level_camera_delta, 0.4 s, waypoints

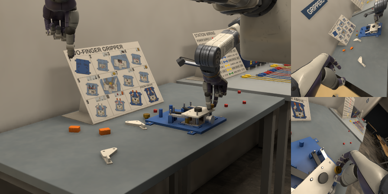R 234 366 1361, 0 100 0, 42 0 91, 29, tips 14 25 125, 24 69 125, 6 69 125, -10 41 62, -22 40 56. L -175 104 888, 1 100 1, 20 0 -98, 17, tips 15 -25 124, 15 -70 126, 7 -44 74, -10 -40 66, -22 -39 59. Base. Camera 1233, 0 24 97, 100 2 0

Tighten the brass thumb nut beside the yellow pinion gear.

R500497500500445500501t500500500i500500500m501501500r500500504l500499504 L500500500500500500501t500500500i500500500m500500500r500500500l501500499
